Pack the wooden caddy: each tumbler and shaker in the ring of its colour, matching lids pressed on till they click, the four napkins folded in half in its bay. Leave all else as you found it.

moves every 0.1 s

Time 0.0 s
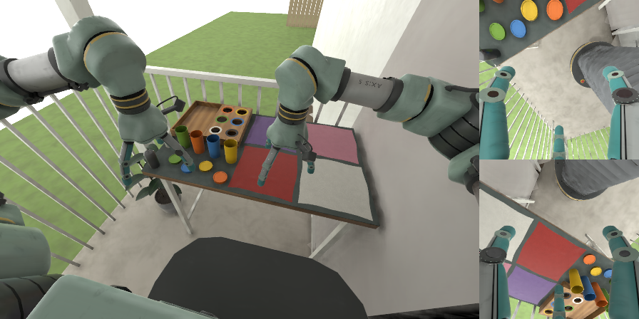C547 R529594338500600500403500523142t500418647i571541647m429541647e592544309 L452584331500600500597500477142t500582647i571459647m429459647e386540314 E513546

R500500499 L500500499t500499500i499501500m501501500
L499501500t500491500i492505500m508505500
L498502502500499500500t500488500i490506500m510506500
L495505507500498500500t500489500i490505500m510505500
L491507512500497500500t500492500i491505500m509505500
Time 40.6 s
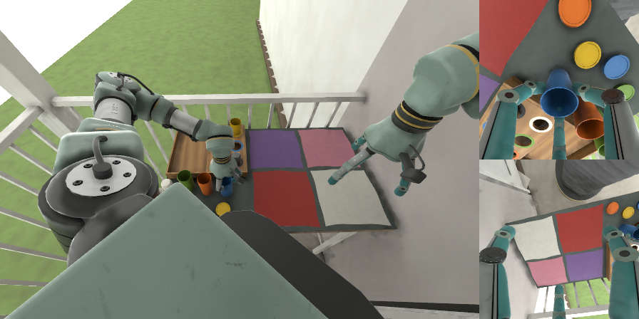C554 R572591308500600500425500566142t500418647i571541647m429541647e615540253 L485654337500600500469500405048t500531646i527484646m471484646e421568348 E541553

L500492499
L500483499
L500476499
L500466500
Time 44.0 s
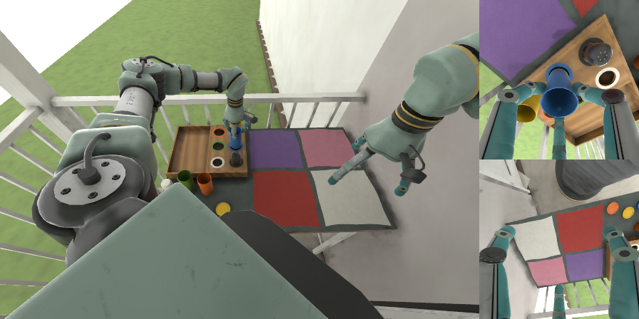C554 R572591308500600500425500566142t500418647i571541647m429541647e615540253 L494643393499600500488500401048t500531646i527484646m471484646e439563355 E541553

L500504498
L500505498
L500506499
L500506499
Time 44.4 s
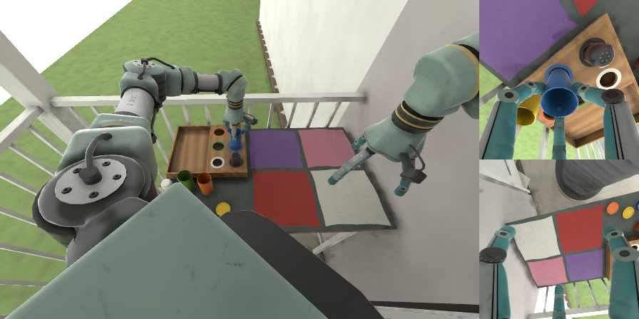C554 R572591308500600500425500566142t500418647i571541647m429541647e615540253 L494645393499600501488500401048t500531646i527484646m471484646e439564355 E541553

L500506499
L500506499
L500506499
L500506499
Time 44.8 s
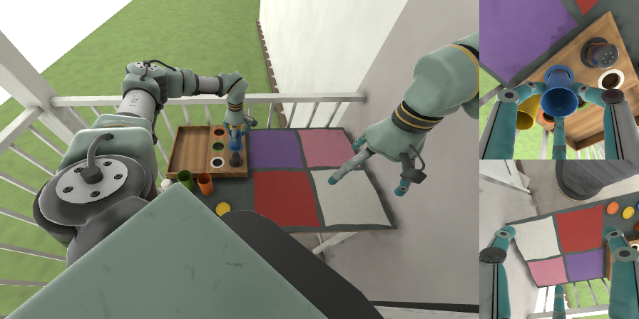C554 R572591308500600500425500566142t500418647i571541647m429541647e615540253 L494647393499600500488500401048t500531646i527484646m471484646e439565355 E541553

L500506498
L500506498
L500506498i485510494
L500506499
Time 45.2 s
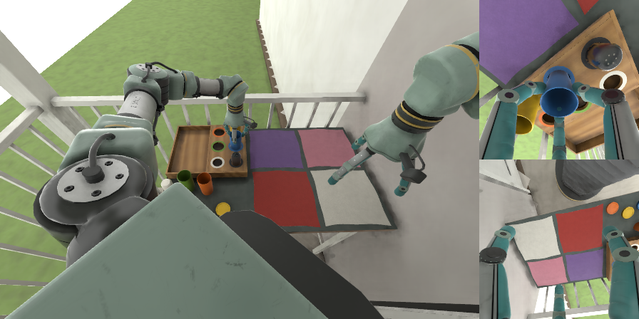C554 R572591308500600500425500566142t500418647i571541647m429541647e615540253 L494649393499600500489500401048t500531646i527485646m472484646e440566355 E541553

L500506499
L500506499
L500506499
L500505499
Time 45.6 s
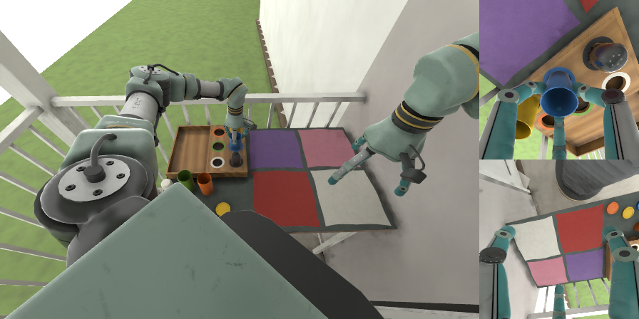C554 R572591308500600500425500566142t500418647i571541647m429541647e615540253 L494652393499600500489500401048t500531646i527485646m472484646e441567355 E541553

L500504499
L500499498
hold
hold
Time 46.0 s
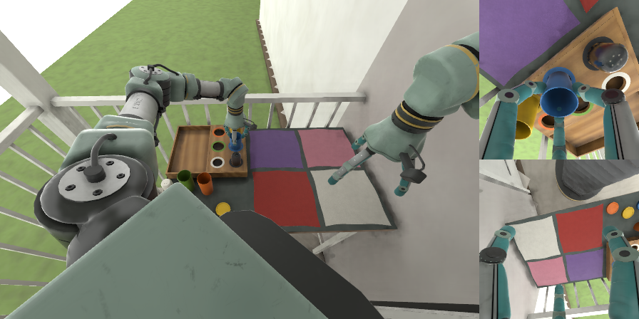C554 R572591308500600500425500566142t500418647i571541647m429541647e615540253 L494652393499600500489500401048t500531646i527485646m472484646e441567355 E541553

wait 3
Lt500491497i489506496m511506496
Lt500498499i497501499m503502499
Lt500501500i501500500m499500500
Lt500502500i502499500m498499500
Lt500503500i503499500m497498500
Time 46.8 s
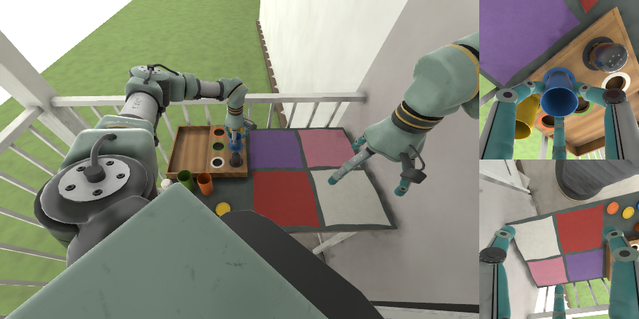C554 R572591308500600500425500566142t500418647i571541647m429541647e615540253 L494652393499600501488500401052t500534646i530484646m470483646e440567355 E541553

L500500499t500505500i505497500m496497500
Lt500509500i508495500m493496500
Li506496500
hold
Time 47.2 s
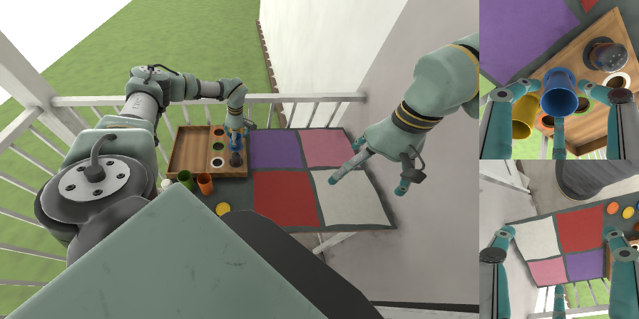C554 R572591308500600500425500566142t500418647i571541647m429541647e615540253 L494652393499600501489500401068t500542646i536480646m464479646e441567355 E541553

hold
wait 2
L500496499t500501500i501499500
L500491498
L499481498
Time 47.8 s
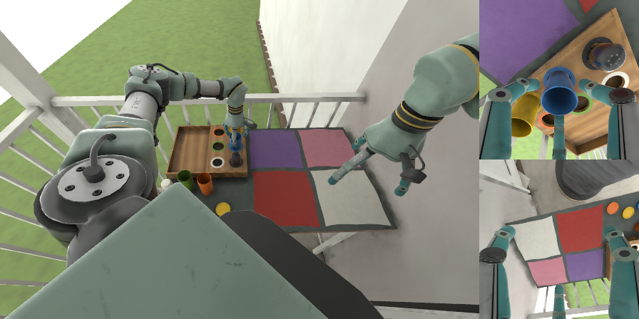C554 R572591308500600500425500566142t500418647i571541647m429541647e615540253 L494650393499600500488500401070t500543646i537479646m463479646e440567355 E541553

L498474496
L492474485500501500500
L485479471500503500500
L478488459501504500500
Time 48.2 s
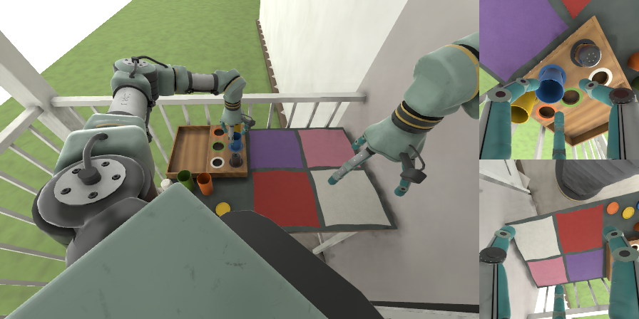C554 R572591308500600500425500566142t500418647i571541647m429541647e615540252 L492643389499600501487501401071t500544646i538478646m463479646e434562354 E541553

L474495453501505499500
L473500450501505499500
L473502449501505499500
L473502448501505500500
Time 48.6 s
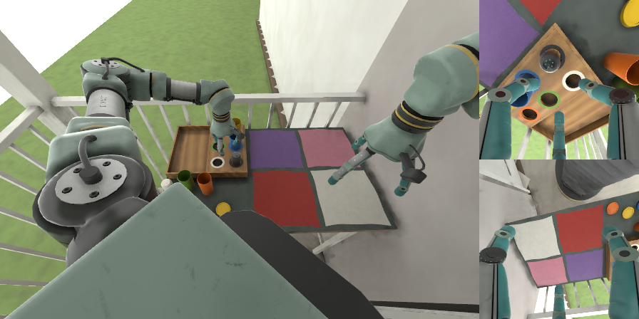C554 R572591308500600500425500566142t500418647i571541647m429541647e615540253 L482642370500600503481503402071t500544646i538478646m463479646e420560349 E541553

L473502448501505500500
L473501448501505500500
L473501449500505499500
L473502450500506499500
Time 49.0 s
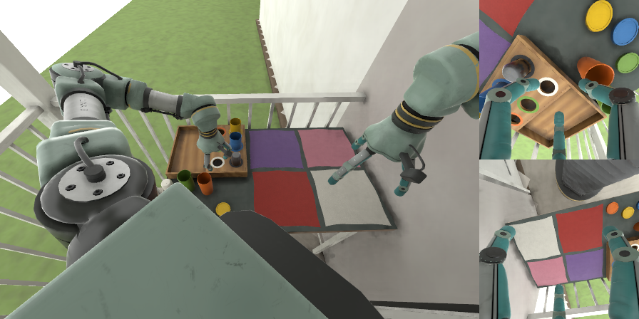C554 R572591308500600500425500566142t500418647i571541647m429541647e615540253 L474642355501600504475504403071t500544646i538478646m463479646e408559342 E541553

L474502452500505499500
L478506458501505500500
L483509467
L490511479500502500500
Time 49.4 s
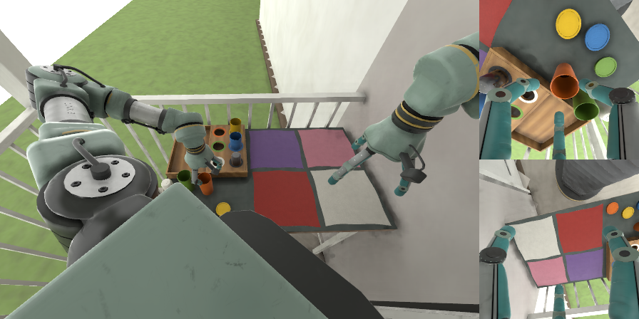C554 R572591308500600500425500566142t500418647i571541647m429541647e615540253 L465644339501600505470505405071t500544646i538478646m463479646e401558336 E541553

L495511489
hold
hold
L500501499
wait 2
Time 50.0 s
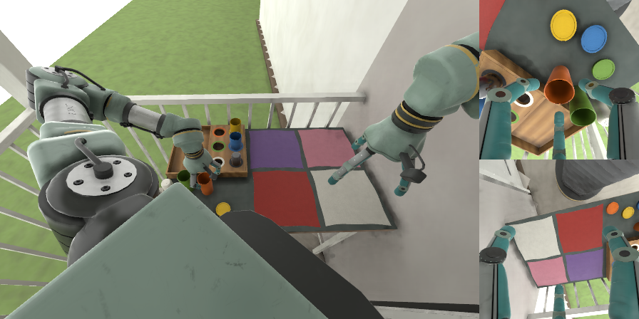C554 R572591308500600500425500566142t500418647i571541647m429541647e615540253 L465647338502600505469505405071t500544646i538478646m463479646e400558335 E541553

hold
L500502499
L500504499
L500509499
L499513499
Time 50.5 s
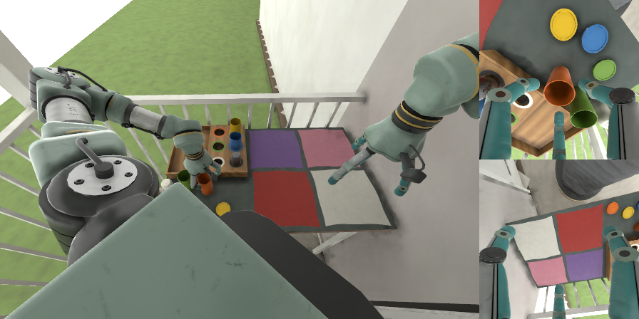C554 R572591308500600500425500566142t500418647i571541647m429541647e615540253 L465649338502600505469505405071t500544646i538478646m463479646e401559336 E541553

L499515498501501500500
L499515499
L500512499
L500509499
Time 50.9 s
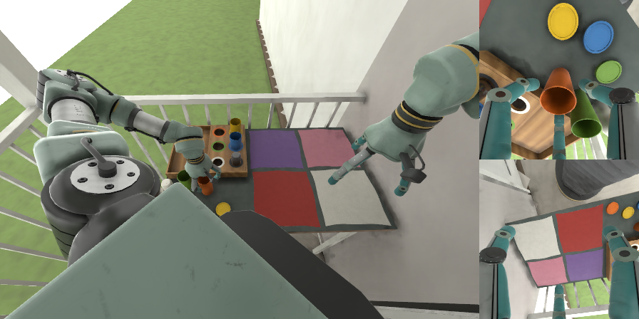C554 R572591308500600500425500566142t500418647i571541647m429541647e615540253 L464654338502600505468505405071t500544646i538478646m463479646e402560337 E541553

hold
L500502499
hold
hold
Lt500495500i496502500m504502500
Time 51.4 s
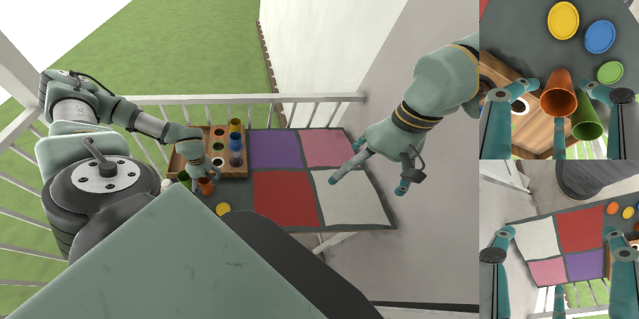C554 R572591308500600500425500566142t500418647i571541647m429541647e615540253 L464655338502600505468506405071t500544646i538478646m463479646e403561337 E541553

hold
Li496502500m504502500
Lt500495500i496502500m504502500
Lt500495500i496502500m504502500
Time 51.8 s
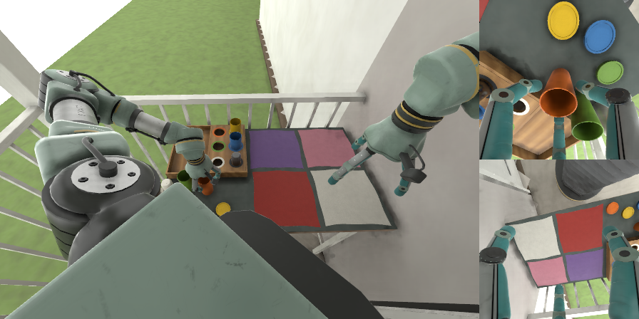C554 R572591308500600500425500566142t500418647i571541647m429541647e615540253 L464655338502600505468506405060t500537646i533481646m467481647e403561337 E541553

Li496502500m504502500
Lt500495500i496502500m504502500
Lt500496500i496503500m504503500
Lt500496500i496503500m504503500
Lt500498499i497502499m503502499
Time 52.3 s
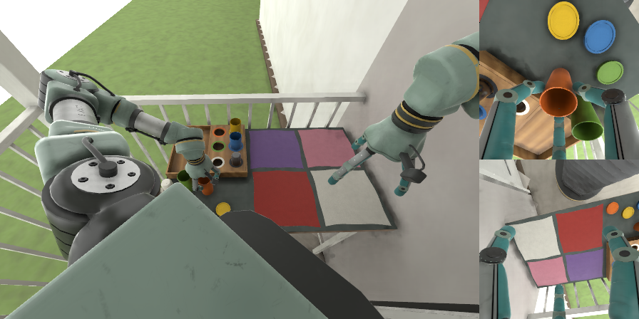C554 R572591308500600500425500566142t500418647i571541647m429541647e615540253 L464654338502600505468506405051t500533647i529483647m471483647e403561337 E541553

Lt500493498i491505497m509505497
Lt500488496i485509494m516509494
Lt500487496i483509494m517510494
Li484509494
hold
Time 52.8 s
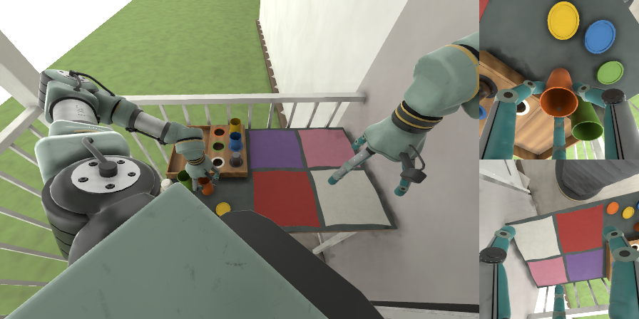C554 R572591308500600500425500566142t500418647i571541647m429541647e615540253 L464655338502600505468506405048t500532646i528484646m472484646e403561337 E541553

hold
L500496499
L500492498
L500484498
L500476499
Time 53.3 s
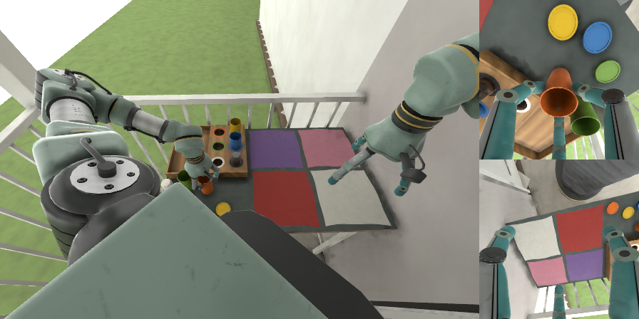C554 R572591308500600500425500566142t500418647i571541647m429541647e615540253 L464651338502600505468505405048t500532646i528484646m472484646e402560336 E541553

L500466501
L500460504
L502463515500498500500
L503470527500496500500
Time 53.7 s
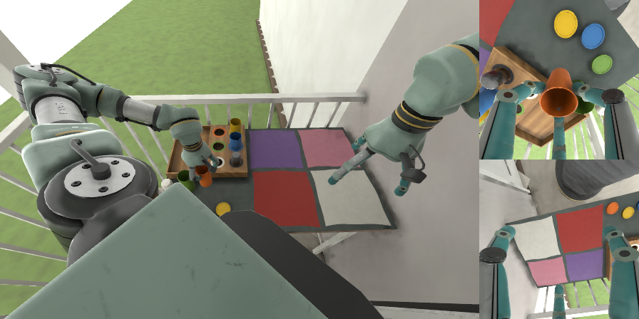C554 R572591308500600500425500566142t500418647i571541647m429541647e615540253 L465639341502600505469506405048t500532646i528484646m472484646e398556334 E541553

L505482538500494500500
L505492544499493500500
L505498547500493500500
L505500548500493500500
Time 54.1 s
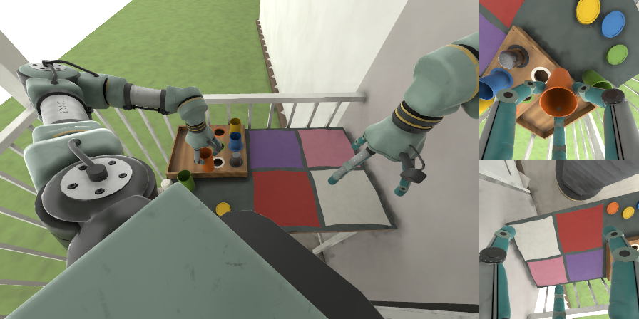C554 R572591308500600500425500566142t500418647i571541647m429541647e615540253 L466636357501600505477505403048t500532646i528484646m472484646e400556335 E541553

L505500548500493500500
L506500548500493500500
L506500548501493500500e521500517
L506500548501493501500e524502517
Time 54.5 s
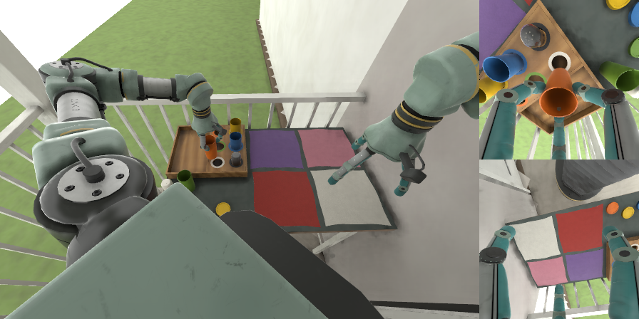C554 R572591308500600500425500566142t500418647i571541647m429541647e615540253 L468636374501600504485504401048t500532646i528484646m472484646e406557340 E541553

L505500548501493501500e526501518
L505500547500493500500
L505500548500493500500
L505500548501493500500
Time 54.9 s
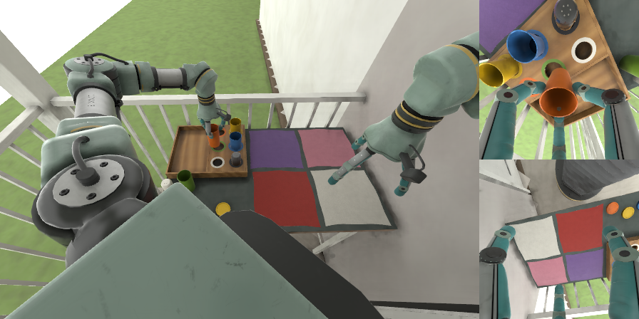C554 R572591308500600500425500566142t500418647i571541647m429541647e615540253 L470636391500600504494504400048t500532646i528484646m472484646e415558346 E541553

L505500548501493500500
L506500547501493500500
L506500546501492500500
L505503543501492500500
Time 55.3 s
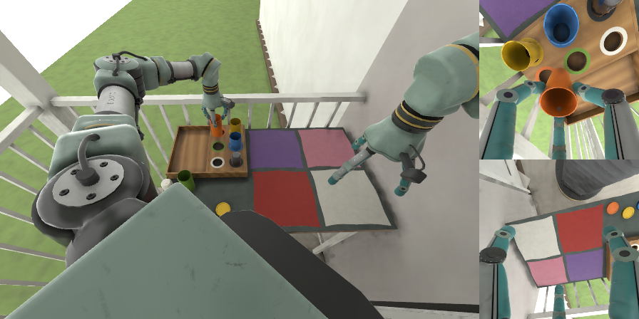C554 R572591308500600500425500566142t500418647i571541647m429541647e615540253 L472636408500600504503504400048t500532646i528484646m472484646e427559352 E541553

L504509534
L502515523
L501516511
L500513504
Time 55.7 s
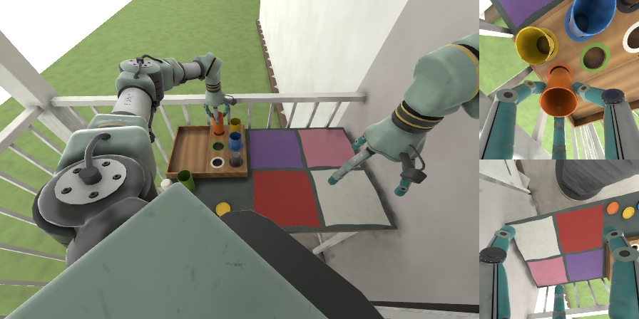C554 R572591308500600500425500566142t500418647i571541647m429541647e615540252 L472641416500600504506504400048t500532646i528484646m472484646e437563355 E541553

L500507500
hold
Li484507495m515510494
hold
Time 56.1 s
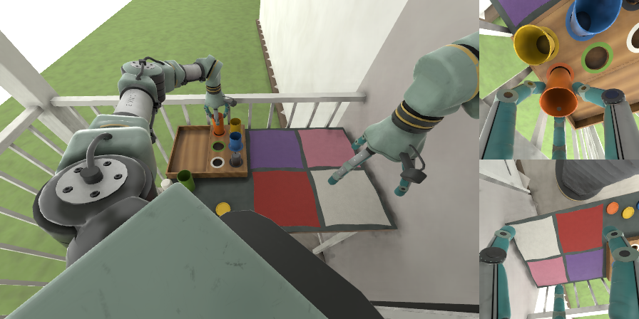C554 R572591308500600500425500566142t500418647i571541647m429541647e615540253 L472643416500600505506505400048t500532646i528484646m472484646e438564355 E541553

hold
hold
L500500498
L500501498
L500503499
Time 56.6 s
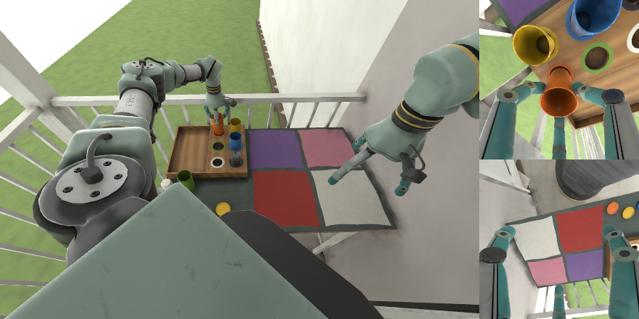C554 R572591308500600500425500566142t500418647i571541647m429541647e615540253 L472643416500600505506505400048t500532646i528484646m472484646e438564355 E541553

L500504499
L500506499
L500506498
L500506498
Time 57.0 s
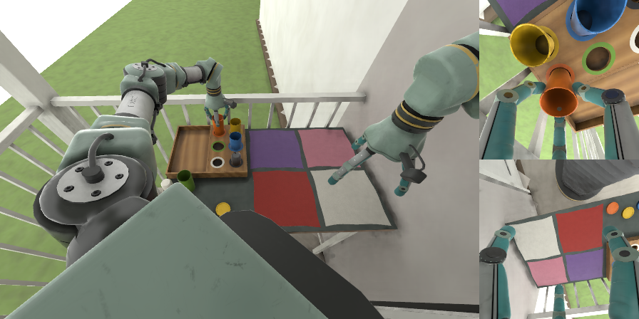C554 R572591308500600500425500566142t500418647i571541647m429541647e615540252 L472645416500600505506505400048t500532646i528484646m472484646e439565355 E541553

L500506498
L500506499
L500506499
L500505499t500487495i485509494m516509494
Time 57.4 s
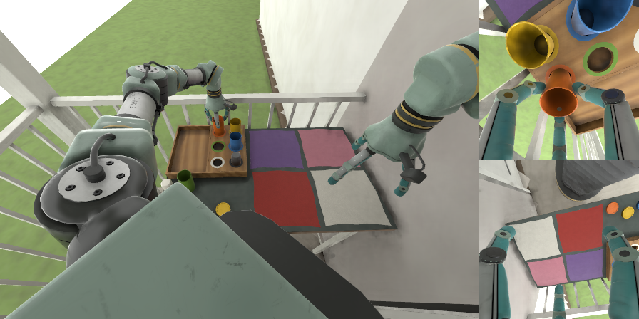C554 R572591308500600500425500566142t500418647i571541647m429541647e615540252 L472647416500600505506505400048t500532646i528484646m472484646e439566355 E541553

L500505498
L499505498
L499506498
L500506499
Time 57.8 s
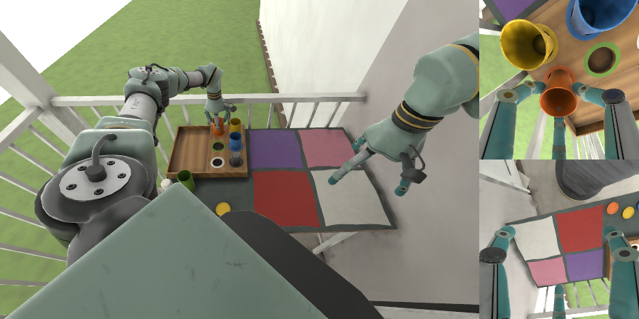C554 R572591308500600500425500566142t500418647i571541647m429541647e615540253 L472650416500600505506505400048t500531646i528484646m472484646e440568355 E541553

L500506499
L501506499
L500505498
L500504498
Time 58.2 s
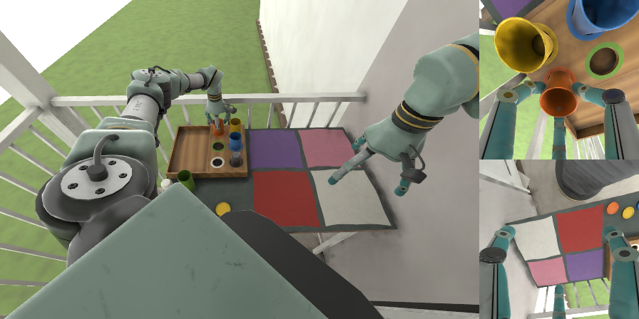C554 R572591308500600500425500566142t500418647i571541647m429541647e615540252 L472652416500600504506505400048t500531646i528484646m472484646e441569355 E541553

L500503498
hold
L500499499
hold
hold
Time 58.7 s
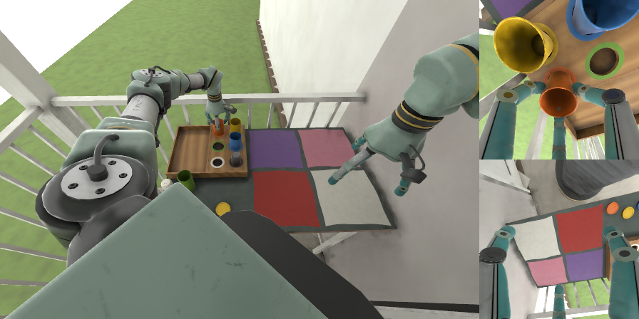C554 R572591308500600500425500566142t500418647i571541647m429541647e615540253 L472652416500600505506505400048t500531646i528484646m472484646e441569355 E541553

hold
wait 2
Lt500490497i487506496m512508495
Lt500496499i495503499m505503499
Lt500501500i501500500m499500500
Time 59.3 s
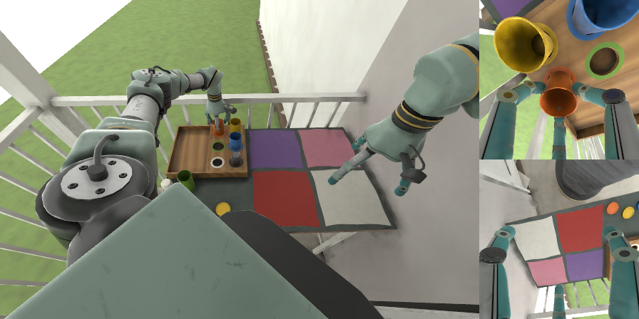C554 R572591308500600500425500566142t500418647i571541647m429541647e615540253 L472652416500600505506505400050t500532646i529484646m471484647e441569355 E541553

Lt500502500i502499500m499499500
L500500498t500503500i503499500m498498500
Lt500504500i503498500m497498500
Lt500507500i506497500m493496500
Lt500506500i505497500m494497500
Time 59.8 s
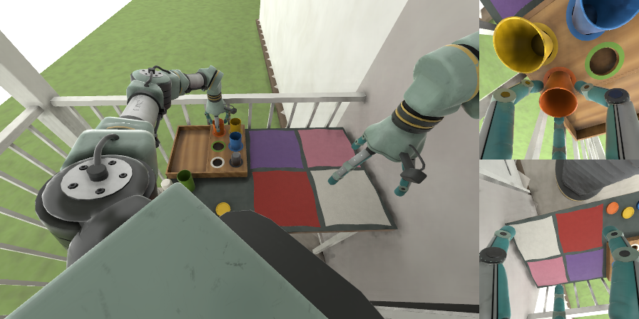C554 R572591308500600500425500566142t500418647i571541647m429541647e615540252 L472652416500600505506505400059t500537646i532482646m468481647e441569355 E541553

hold
Lt500502500
Li501499500
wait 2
L500496499t500503500i502499500m498499500
L500491499
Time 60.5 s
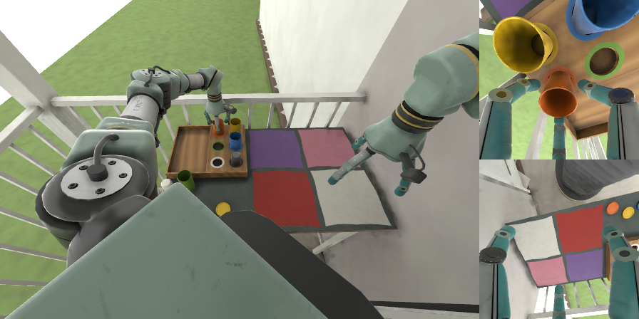C554 R572591308500600500425500566142t500418647i571541647m429541647e615540253 L472652416500600505506505400068t500542646i536479646m464479647e441569355 E541553

L500481499
L499474496
L495473484499500500500
L489478471
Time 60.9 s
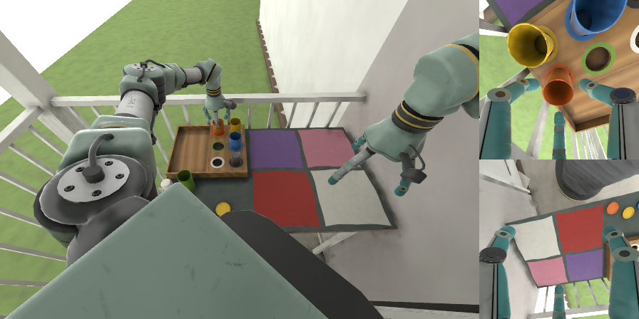C554 R572591308500600500425500566142t500418647i571541647m429541647e615540252 L472644415500600505506505400071t500544646i538479646m462478646e437565355 E541553

L485486458
L482493451499501500500
L481499447
L481501446
